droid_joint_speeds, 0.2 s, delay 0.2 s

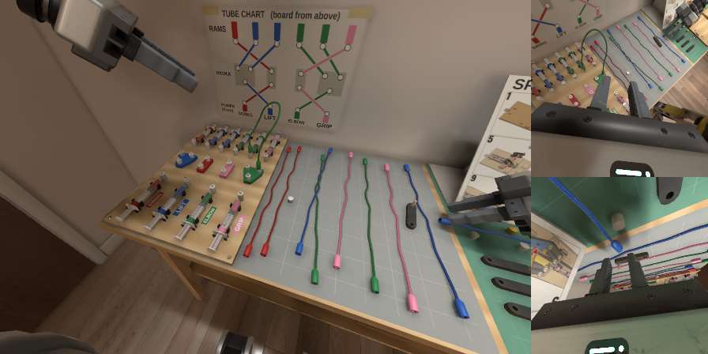R joints 107 76 -120 93 -49 59 109, 456 -328 40, 19 59 -78, -95 32 0, 27. L joints 122 77 -87 120 -60 68 -6, 395 200 293, 43 -60 -67, -82 -57 -1, 30. Torso joints 301. Base. Head 13 43. Camera 121 18 379, 71 16 -68, 22 -98 0

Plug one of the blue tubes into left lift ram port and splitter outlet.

[-0.12, -0.02, 0.00, -0.06, 0.09, -0.07, -0.15, 0.75, 0.00, 0.00, 0.00, 0.00, 0.00, 0.00, 0.00, 0.73, 0.000, 0.000, 0.000, 0.00, 0.00, 0.00]
